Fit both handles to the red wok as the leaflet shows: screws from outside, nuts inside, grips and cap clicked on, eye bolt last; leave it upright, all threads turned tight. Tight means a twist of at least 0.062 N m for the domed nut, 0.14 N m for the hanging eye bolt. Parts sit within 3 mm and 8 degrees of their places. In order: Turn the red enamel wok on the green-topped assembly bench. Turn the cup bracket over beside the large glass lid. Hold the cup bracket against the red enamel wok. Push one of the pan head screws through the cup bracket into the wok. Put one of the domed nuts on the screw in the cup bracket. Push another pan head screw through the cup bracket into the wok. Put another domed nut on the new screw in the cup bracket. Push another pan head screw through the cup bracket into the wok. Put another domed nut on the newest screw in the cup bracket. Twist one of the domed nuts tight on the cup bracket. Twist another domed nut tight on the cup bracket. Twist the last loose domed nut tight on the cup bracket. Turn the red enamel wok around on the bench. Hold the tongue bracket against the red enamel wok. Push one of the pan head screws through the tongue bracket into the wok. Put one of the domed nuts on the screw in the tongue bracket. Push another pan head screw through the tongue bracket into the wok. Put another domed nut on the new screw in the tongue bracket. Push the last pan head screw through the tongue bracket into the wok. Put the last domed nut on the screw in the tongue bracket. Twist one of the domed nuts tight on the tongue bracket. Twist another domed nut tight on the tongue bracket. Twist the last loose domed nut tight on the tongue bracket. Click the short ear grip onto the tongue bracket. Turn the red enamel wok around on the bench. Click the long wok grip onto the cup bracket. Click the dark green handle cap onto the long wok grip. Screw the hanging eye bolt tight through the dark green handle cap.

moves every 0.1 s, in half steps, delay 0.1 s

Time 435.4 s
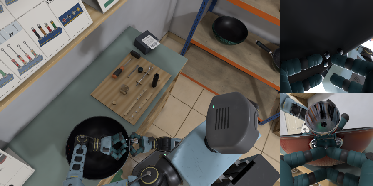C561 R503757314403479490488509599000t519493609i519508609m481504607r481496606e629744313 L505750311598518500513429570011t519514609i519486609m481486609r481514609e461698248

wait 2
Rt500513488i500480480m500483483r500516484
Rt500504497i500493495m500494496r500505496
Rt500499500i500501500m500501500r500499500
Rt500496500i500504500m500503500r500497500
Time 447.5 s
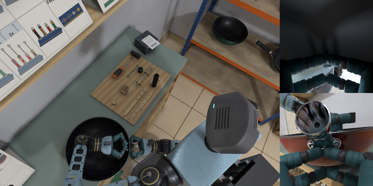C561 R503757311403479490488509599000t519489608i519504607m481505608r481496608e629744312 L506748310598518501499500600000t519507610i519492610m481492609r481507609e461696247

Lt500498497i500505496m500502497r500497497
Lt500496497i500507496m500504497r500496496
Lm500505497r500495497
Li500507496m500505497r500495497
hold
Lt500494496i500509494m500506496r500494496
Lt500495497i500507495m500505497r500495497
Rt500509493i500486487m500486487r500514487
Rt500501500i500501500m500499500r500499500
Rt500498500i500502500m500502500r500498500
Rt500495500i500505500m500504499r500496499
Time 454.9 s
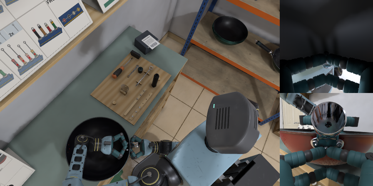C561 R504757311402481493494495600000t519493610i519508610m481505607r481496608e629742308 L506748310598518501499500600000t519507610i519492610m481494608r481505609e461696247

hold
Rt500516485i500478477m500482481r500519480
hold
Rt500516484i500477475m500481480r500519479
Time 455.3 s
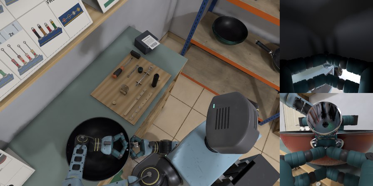C561 R504757310402480492491501600000t519493610i519508610m481505607r481496608e629743309 L506748311598518501499500600000t519507610i519492610m481494608r481505609e461696247

hold
Rt500517483i500477474m500480479r500520478
hold
R502500498496500500500t500517482i500476472m500480477r500520476
R502500498490496501500
R502500498488496501500t500518481i500476471m500479476r500521475
hold
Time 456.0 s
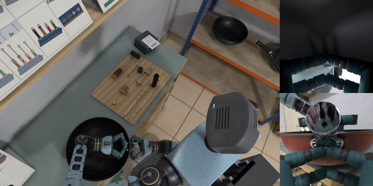C561 R504757310402480491490504599000t519493610i519508610m481505607r481496608e629743309 L506748311598518501499500600000t519507610i519492610m481494608r481505609e461696247

Ri500475470m500479475r500521474
hold
Rt500519480i500475469m500479474r500522473
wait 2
R502498498494498500500
R502498498490496499500
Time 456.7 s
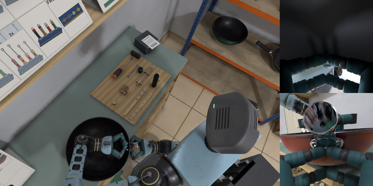C561 R504757310403479491490506599000t519493610i519508610m481505607r481496608e629743310 L506748311598518501499500600000t519507610i519492610m481494608r481505609e461696247

hold
hold
hold
hold
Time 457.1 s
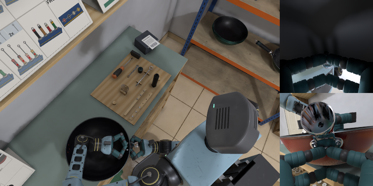C561 R504757310403480490488510599000t519493610i519508610m481505607r481496608e629743311 L506748311598518501499500600000t519507610i519492610m481494608r481505609e461696247

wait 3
Rt500514487i500480479m500483483r500517482
Rt500505497i500493495m500494496r500506496
Rt500499500i500501500m500501500r500499500
R502500498498498500500t500496500i500504500m500503500r500497500
Rt500494500i500506500m500505499r500494499
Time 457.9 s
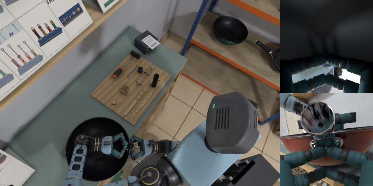C561 R504757310403479490488510599000t519493610i519508610m481505608r481495609e629743311 L506748311598518501499500600000t519507610i519492610m481494608r481505609e461696247

R502500498t500493500i500508500m500507500r500493500
Ri500505500m500506501e500502506
Rr500496500
Rt500499500
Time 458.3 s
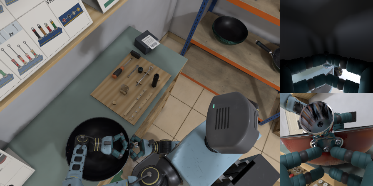C561 R504758310403480490487511599012t519486609i519514610m481512608r481488609e629743311 L506748310598518501499500600000t519507610i519492610m481494608r481505609e461696247

Rr500498501
Ri500499500r500499501
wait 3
Rt500499500
Lt500497498i500507495m500504498r500496497
Lt500499499i500503498m500501499r500499499
Lt500501500i500499500m500499500r500501500
Lt500503500i500497500m500497500r500503500
Lt500505500i500494500m500495500r500505500
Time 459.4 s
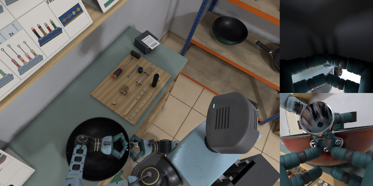C561 R504757310403479490487511599013t519485609i519514610m481514609r481486609e629743312 L506748310598518501499500600000t519507610i519492610m481493609r481506609e461696247

Lt500515500i500485500m500486500r500515500
Rt500501500 Lt500514499m500486500r500515500
Li500490499
Li500496499
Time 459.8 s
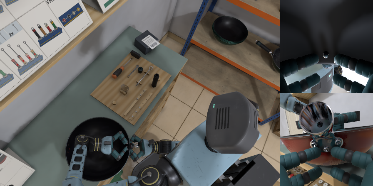C561 R504757310403479490487511599013t519485609i519514610m481514609r481486609e629743312 L506748311598518501499500600025t519521609i519479610m481480609r481519609e461696247

hold
hold
hold
hold
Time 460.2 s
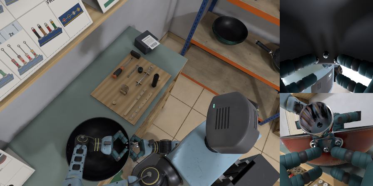C561 R504757310403479490487511599012t519486609i519514610m481514609r481486609e629743312 L506748311598518501499500600030t519523609i519477609m481477609r481523609e461696247

R506500500 L496496500
R510502501 L490494499500502502500
R520504500 L478490500
R530506498 L472486502500504504500
R546502498502500502500 L471484508501514512500
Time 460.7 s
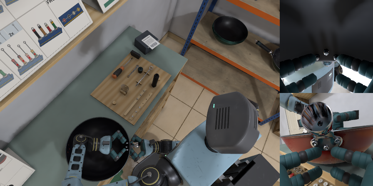C561 R505758310403480490487511599012t519486609i519514610m481514609r481486609e630743312 L504747310598518500500500600030t519523609i519477609m481477609r481523609e461695247

R562496499502496504500 L477484514504524520500e489488533
R583484497505488508500 L484486521508534531500
R599472494509478515500e580490549 L490488525509540537500
R613462491512470521500e585486567 L494488528511544543500
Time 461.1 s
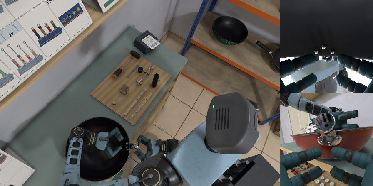C561 R515757309403478486484509598012t519486609i519514610m481514609r481486609e638742312 L499745312595529488513498599030t519523609i519477609m481477609r481523609e460694251

R619456488516464527500 L494488528512544545500
R615454493518460528500 L494488528514542547500
R604456502518456528500 L494488526516538549500
R584460523520452522500 L494488526518536550500
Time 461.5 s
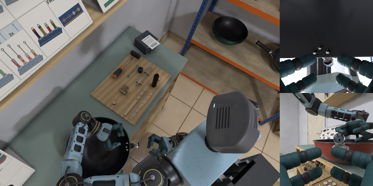C561 R533750308411468466465498594012t519486609i519514610m481514609r481486609e652739323 L498744316580552470537498593030t519523609i519477609m481477609r481523609e458691260

R565466541524448520500 L496488526520536550500
R548470556529448514500 L496488524520534550500
R539472563529448512500 L496488524522532550500
R533472567532448505500e476482626 L496490522524532550500
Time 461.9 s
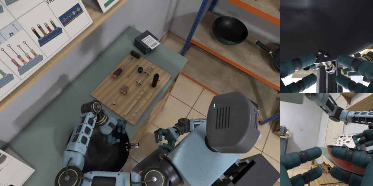C561 R544745313428467439442482579012t519486609i519514610m481514609r481486609e656737341 L496743320555575463555501584030t519523609i519477609m481477609r481523609e457688266

R529472569534450501500e472476624 L496490520526530550500
R524474572537452495500 L496490520528530550500
R522474572539454491500 L496490520528528550500
R520474572541458487500 L496490520530526549500
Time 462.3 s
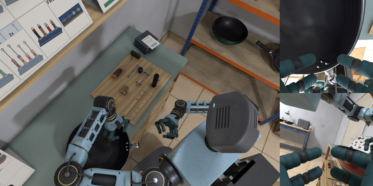C561 R549741324447480417423469556012t519486609i519514610m481514609r481486609e652734361 L494742324526591468567507574030t519523609i519477609m481477609r481523609e457684269

R518474572543462483500 L496492520530526549500
R516474574546466480500 L504494524530524545500
R516474572546468478500 L514500529527522538500
R516476574548474476500 L527506532520516528500
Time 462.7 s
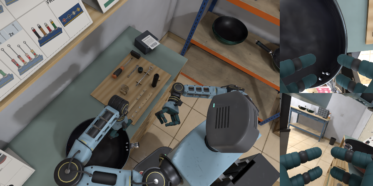C561 R552738334464502407412466534012t519486609i519514610m481514609r481486609e647728375 L493741327500598480573514567030t519523609i519477609m481477609r481523609e457682271

R514476573548478474500 L535512533
R512476573550484472500 L530512525505504506500
R512476571553486470500 Le504496522
R510476569553492470500
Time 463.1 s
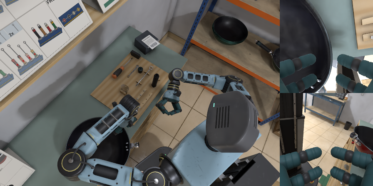C561 R554735346478531408405473513012t519486609i519514610m481514609r481486609e642720385 L497743333487598488576518563030t519523609i519477609m481477609r481523609e458682279

R510476569553496468500
R508478569555502468500
R508478571555506468500
R508478571557510470500 L502498498
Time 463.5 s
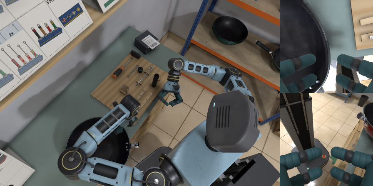C561 R556732358489560420401488504012t519486609i519514610m481514609r481486609e637711392 L498743334487598489576517563030t519523609i519477609m481477609r481523609e459681280

R508478571557512470500
R506480573556518472500
R504480573556522472500e478446526
R504482575556528474500e484438525
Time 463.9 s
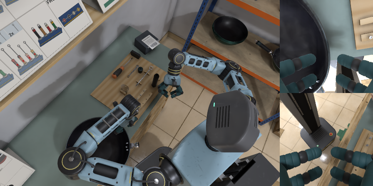C561 R557729372497584446401504511012t519486609i519514610m481514609r481486609e633704397 L498743334487598489576517563030t519523609i519477609m481477609r481523609e459681280

R504482577558530477500e486432523
R500484580558534481500e482432519
R493484584558538483500e483438515
R489486587557540485500e479442512
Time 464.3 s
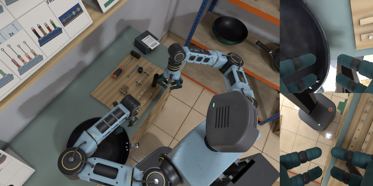C561 R557727385502597475405510530012t519486609i519514610m481514609r481486609e630694401 L498743334487598489576517563030t519523609i519477609m481477609r481523609e459681280

R485488589557542487500e475446510
R484492579551538490500e477450508
R487492563541532495500e480462504
R491494539526520498500e488478503
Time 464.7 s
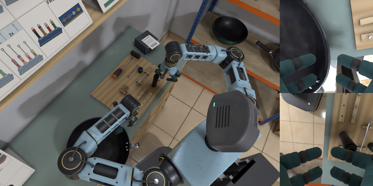C561 R555725400507600503415505552012t519486609i519514610m481514609r481486609e627685402 L498743334487598489576517563030t519523609i519477609m481477609r481523609e459681280

Re494490502
R500500506
hold
hold
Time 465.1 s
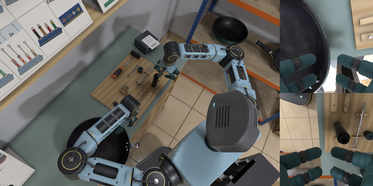C561 R554725404508599511418500558012t519486609i519514610m481514609r481486609e625682403 L498743334487599489576517563030t519523609i519477609m481477609r481523609e459681280

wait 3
R500500496 L500500498
hold
hold
L500500498
hold
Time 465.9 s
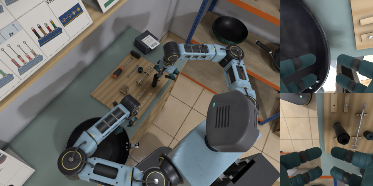C561 R554725404508599511418500558012t519486609i519514610m481514609r481486609e625682403 L498743334487598489576517563030t519523609i519477609m481477609r481523609e459681280

R502500498
hold
hold
hold
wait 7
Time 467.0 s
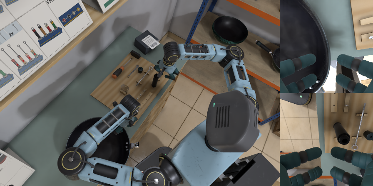C561 R554725404508599511418500558012t519486609i519514610m481514609r481486609e625682403 L498743334487598489576517563030t519523609i519477609m481477609r481523609e459681280

hold
L502510494
L503524490
L503538488
L503544488
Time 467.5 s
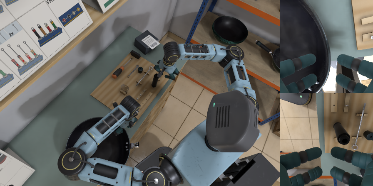C561 R554725404508599511418500558012t519486609i519514610m481514609r481486609e625682403 L498745333487598489576517563030t519523609i519477609m481477609r481523609e459682279

L503544492
L502538494
L502530498
L502520498
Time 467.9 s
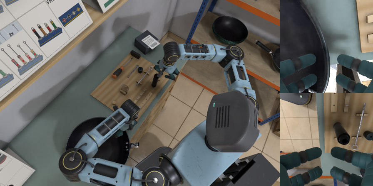C561 R554725404508599511418500558012t519486609i519514610m481514609r481486609e625682403 L498752332487598489576517563030t519523609i519477609m481477609r481523609e459685279

L502512498
hold
hold
hold
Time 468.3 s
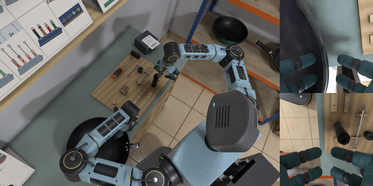C561 R554725404508599511418500558012t519486609i519514610m481514609r481486609e625682403 L498754332487598489576517563030t519523609i519477609m481477609r481523609e459686279

hold
Lt500498500i500502500m500502500r500498500
Lt500495500i500505500m500505500r500495500
hold
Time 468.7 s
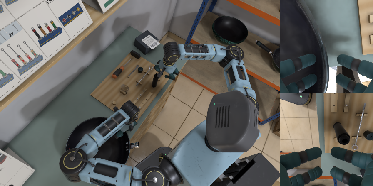C561 R554725404508599511418500558012t519486609i519514610m481514609r481486609e625682403 L498754332487598489576517563029t519523609i519477609m481477609r481523609e459686279

Lt500495500i500505500m500505500r500495500
Lt500495500i500505500m500505500r500495500
Lt500495500i500505500m500505500r500495500
Lt500495500i500505500m500505500r500495500
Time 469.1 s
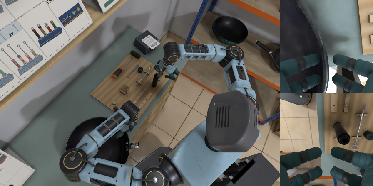C561 R554725404508599511418500558012t519486609i519514610m481514609r481486609e625682403 L498754332487598489576517563016t519516609i519484609m481484609r481516609e459686279

Lt500495500i500505500m500505500r500495500
Lt500495500i500505500m500505500r500495500
Lt500495500i500501500m500499500r500495500
Lt500495500i500499500r500495500
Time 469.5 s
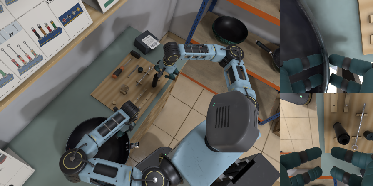C561 R554725404508599511418500558012t519486609i519514610m481514609r481486609e625682403 L498754332487599489576517563005t519510609i519489609m481488609r481511609e459686279

Lt500495500m500498500r500495500
Lt500498500i500501499m500501500r500497500
Lt500499498i500506496m500506497r500497497
Lt500496495i500512492m500511492r500493493
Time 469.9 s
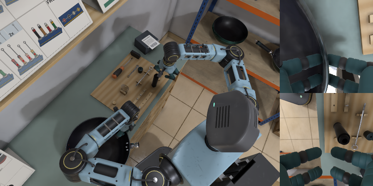C561 R554725404508599511418500558012t519486609i519514610m481514609r481486609e625682403 L498754332487598489576517563001t519505609i519487609m481487609r481506609e459686279

Lt500493493i500516488m500515488r500488489
Li500513490m500513490r500489490
Lm500512491
hold
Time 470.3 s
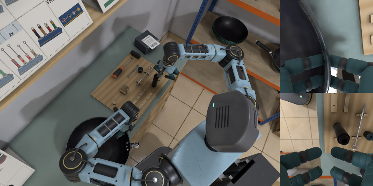C561 R554725404508599511418500558012t519486609i519514610m481514609r481486609e625682403 L498755332487598489576517563000t519505607i519491608m481490607r481505607e459686279

L500498502500498500500t500495496i500509494m500509494r500492494
L493496507500492500500t500496497i500508495m500507495r500494495
L489496513500484500500
L482498519502478500500
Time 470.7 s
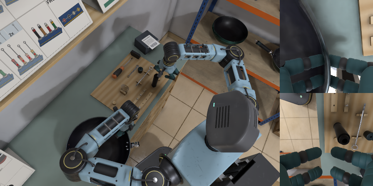C561 R554725404508599511418500558012t519486609i519514610m481514609r481486609e625682403 L498755332487598488575518563000t519505607i519491608m481490608r481505607e459686280

L480498520502476500500i500508494m500508494r500493494
L478498520502474500500t500494495i500509493m500510493r500492493
L476498522500472500500t500493494i500510491m500511491r500490491
L474498522500468500500i500511491m500512491
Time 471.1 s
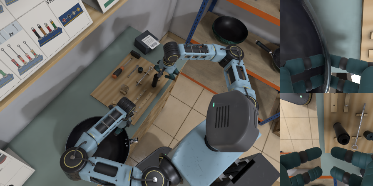C561 R554725404508599511418500558012t519486609i519514610m481514609r481486609e625682403 L494754336488598487566518573000t519505608i519492608m481490608r481505607e459686280

L470498526502466500500
L466498525502462500500r500490491
L462496527502460500500
L458496527502458500500
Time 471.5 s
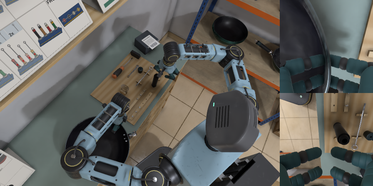C561 R554725404508599511418500558012t519486609i519514610m481514609r481486609e625682403 L489755340491598484551518584000t519505608i519492607m481490608r481505607e459686282

L452496528502456500500
L446496528502454500500
L440498527502452502500
L434498525502448502500
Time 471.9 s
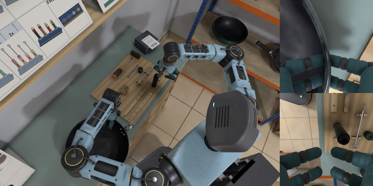C561 R554725404508599511418500558012t519486609i519514610m481514609r481486609e625682403 L482754344495598483533518593000t519505607i519492607m481490608r481505607e460687282

L430496522502446502500
L424496518502442500500
L421496512502440500500
L415498505502436502500
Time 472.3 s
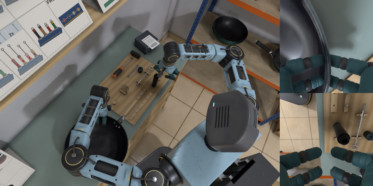C561 R554725404508599511418500558012t519486609i519514610m481514609r481486609e625682403 L469754348500598482501518598000t519505607i519492607m481490608r481505607e460687283

L414496497502432502500
L413496489502430502500
L413496479502428502500
L414496469502426502500
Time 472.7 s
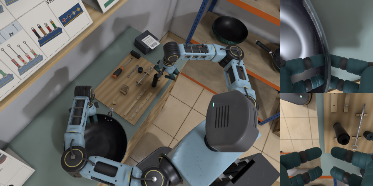C561 R554725404508599511418500558012t519486609i519514610m481514609r481486609e625682403 L457754348506598482471519594000t519505607i519492607m481490608r481505607e460687282

L419496461502426502500
L424496452502424502500i500510493m500513490
L430498442500424502500
L439496433500424502500
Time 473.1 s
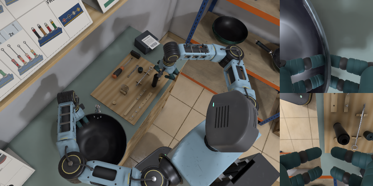C561 R554725404508599511418500558012t519486609i519514610m481514609r481486609e625682403 L442754342513598487433518572000t519506608i519492607m481490608r481505607e459687277

L448496428500424502500
L458496422500426502500e494488429
L468498419500426502500
L479496416500428502500
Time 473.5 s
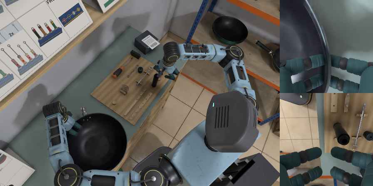C561 R554725404508599511418500558012t519486609i519514610m481514609r481486609e625682403 L434754330517598493410518539000t519506608i519492608m481490608r481505607e457687267

L487496415500430500500
L497496415500434500500
L503498416500436500500
L510498421500438502500
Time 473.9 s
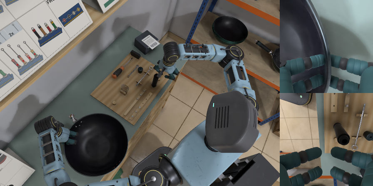C561 R554725404508599511418500558012t519486609i519514610m481514609r481486609e625682403 L432754318518598499402518507000t519506608i519492608m481490608r481505607e458685253

L516496423500442500500
L522496430500446500500
L525496434500448500500
L529496438498452500500
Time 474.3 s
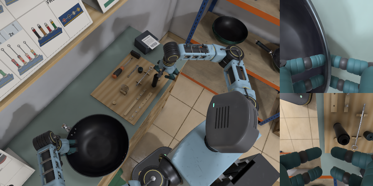C561 R554725404508599511418500558012t519486609i519514610m481514609r481486609e625682403 L434754305517598505406518472000t519506608i519492608m481490608r481505607e462683239

L531498444498454500500
L532498448498458500500
L532498454500462500500
L529496460500466500500
